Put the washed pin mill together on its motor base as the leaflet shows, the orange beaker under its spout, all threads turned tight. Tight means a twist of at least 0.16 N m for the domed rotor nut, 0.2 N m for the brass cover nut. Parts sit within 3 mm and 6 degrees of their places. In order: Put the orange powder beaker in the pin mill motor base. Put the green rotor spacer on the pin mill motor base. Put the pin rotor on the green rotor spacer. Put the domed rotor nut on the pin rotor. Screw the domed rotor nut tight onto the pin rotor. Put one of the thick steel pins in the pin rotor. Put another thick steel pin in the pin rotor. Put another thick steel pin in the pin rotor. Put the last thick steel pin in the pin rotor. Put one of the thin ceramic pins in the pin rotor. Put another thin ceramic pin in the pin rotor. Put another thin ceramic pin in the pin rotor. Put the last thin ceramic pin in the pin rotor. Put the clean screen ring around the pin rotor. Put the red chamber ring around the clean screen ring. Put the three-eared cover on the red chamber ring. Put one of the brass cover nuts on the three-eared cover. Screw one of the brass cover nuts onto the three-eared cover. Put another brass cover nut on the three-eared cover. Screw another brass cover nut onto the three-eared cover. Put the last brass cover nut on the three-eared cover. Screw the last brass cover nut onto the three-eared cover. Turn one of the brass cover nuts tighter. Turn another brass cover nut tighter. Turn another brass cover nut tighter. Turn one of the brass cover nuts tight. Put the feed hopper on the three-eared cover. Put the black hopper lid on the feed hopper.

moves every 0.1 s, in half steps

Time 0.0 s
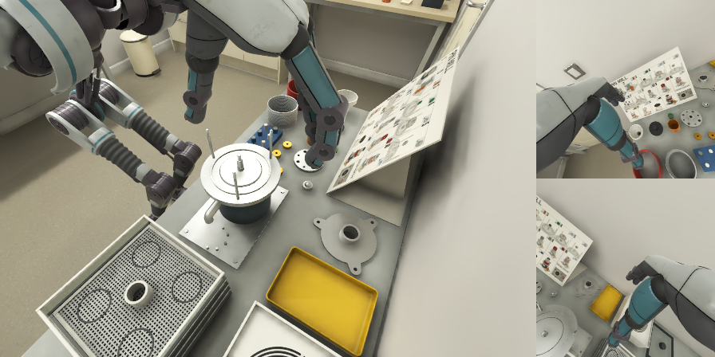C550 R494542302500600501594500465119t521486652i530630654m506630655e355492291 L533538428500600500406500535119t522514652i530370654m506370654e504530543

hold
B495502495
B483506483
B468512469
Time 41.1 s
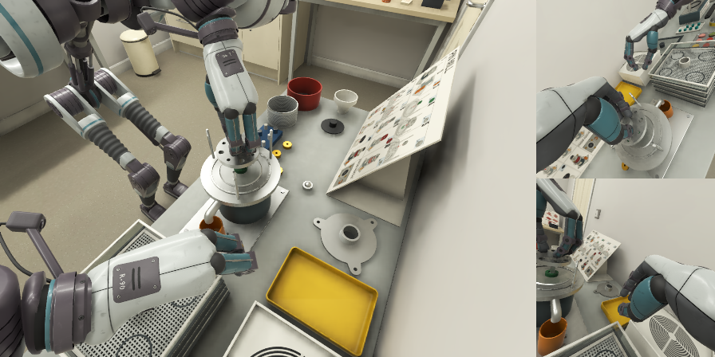C550 R482590283536587533589458516015t521540653i530575654m506575654e333543290 L482580341500600500449500586015t522460652i533425654m509422654e504552471

L500496500497502499500
L502498499495506498500
L502500499496506500500
L500504500
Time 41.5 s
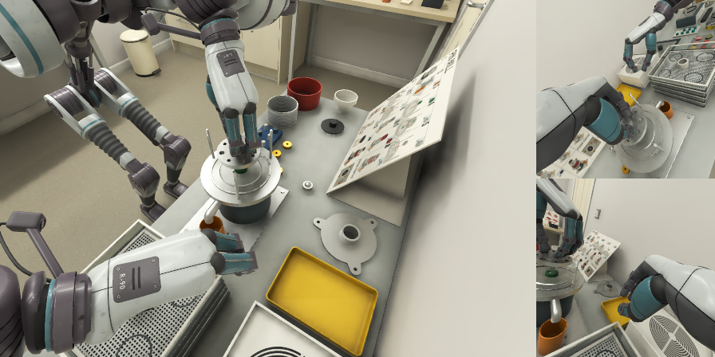C550 R482590283536587533589458516015t521540653i530575654m506575654e333543290 L482581340500600497452503588015t522460652i533425654m509422654e504553472

L500504500
L499504498
L500502500
L498504501
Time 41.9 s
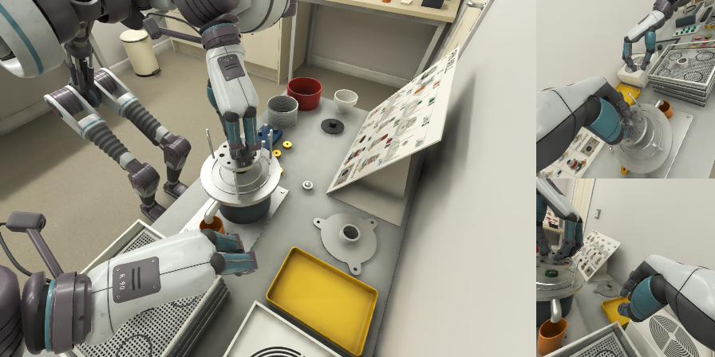C550 R482590283536587533589458516015t521540653i530575654m506575654e333543290 L482582340500600497452503588015t522460652i533425654m509422654e504554472

L500504500
L500506500
L500508500
L498510501
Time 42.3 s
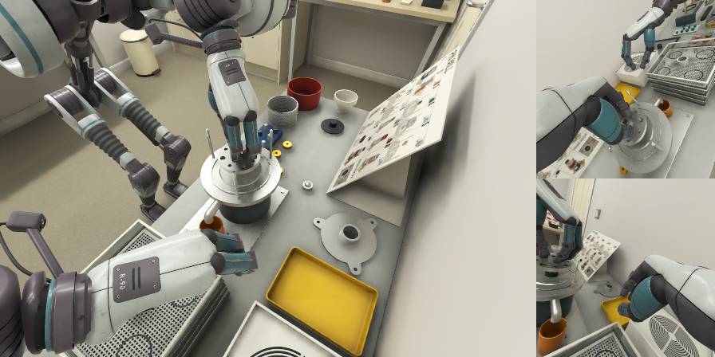C550 R482590283536587533589458516015t521540653i530575654m506575654e333543290 L482584340500600497452503588015t522460652i533425654m509422654e504555473

L498508501
L498508501
L500508500
L500510500
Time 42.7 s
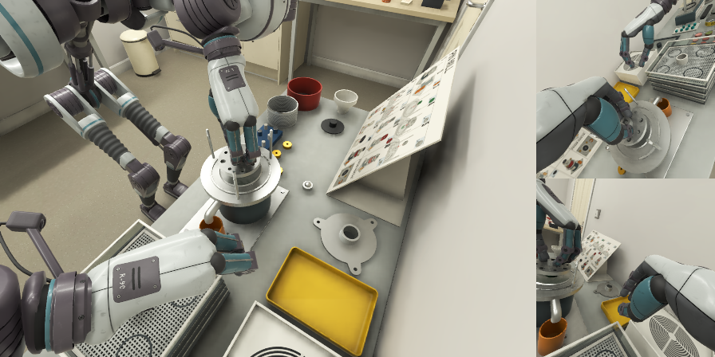C550 R482590283536587533589458516015t521540653i530575654m506575654e333543290 L482587340500600497452503588015t522460652i533425654m509422654e504557473

L500508500
L500508500e502500504
L500508500e502498504
L498508501
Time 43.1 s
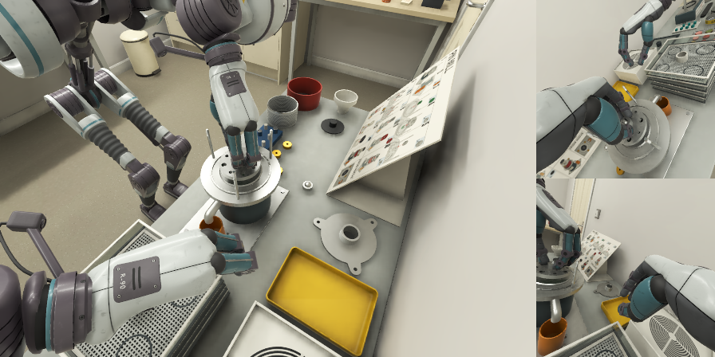C550 R482590283536587533589458516015t521540653i530575654m506575654e333543290 L482589340500600497452503588015t522460652i533425654m509422654e505558473

L498506501
L500504500
hold
Lt500480493
